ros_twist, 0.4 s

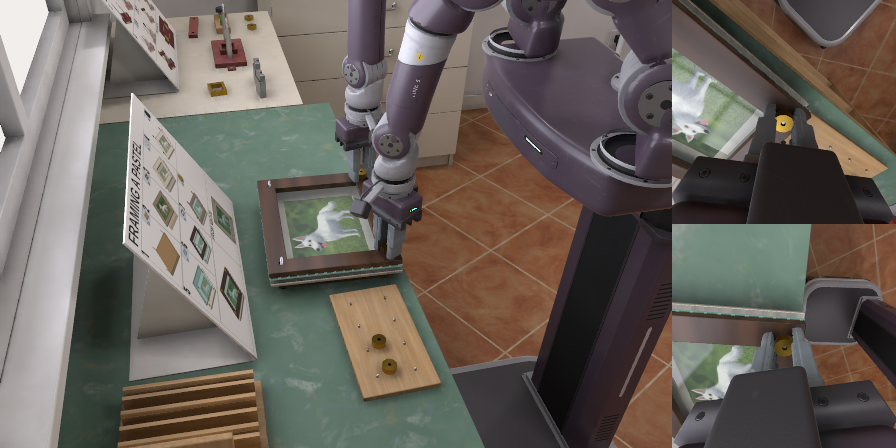R 333 -233 67, 0 0 -100, -98 -22 0, 21. L 343 -1 67, 0 -1 -100, -47 88 -1, 21. Base. Camera 620 822 792, -17 -77 -62, -98 21 1

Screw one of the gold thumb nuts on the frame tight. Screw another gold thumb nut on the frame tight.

right_twist: {linear: {x: 0.000, y: 0.000, z: 0.000}, angular: {x: 0.00, y: 0.00, z: 0.00}}
right_gripper: {position: 0.000}
left_twist: {linear: {x: 0.000, y: -0.001, z: 0.000}, angular: {x: 0.01, y: 0.00, z: -0.66}}
left_gripper: {position: 0.000}
cmd_vel: {linear: {x: 0.000, y: 0.000}, angular: {z: 0.000}}
